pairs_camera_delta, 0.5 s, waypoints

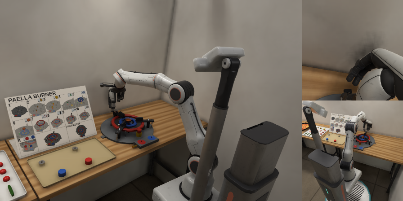R -259 45 1552, -11 91 39, -28 -41 87, 32, tips 28 38 177, 33 92 178, 9 92 178, -14 57 94, -30 56 85. Base. Camera 760, 12 -91 -39

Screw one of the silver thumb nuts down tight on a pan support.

position x=+33 y=-3 z=+18 rotation rx=+0.1 ry=+0.0 rz=+0.2 grip=-5 thumb thumb_x=-7 thumb_y=+4 thumb_z=-1 index index_x=+0 index_y=+0 index_z=+1 ring ring_x=+0 ring_y=+0 ring_z=-1 little little_x=+0 little_y=+0 little_z=+0 | base forward=+0 left=+0 turn_left=+0.0
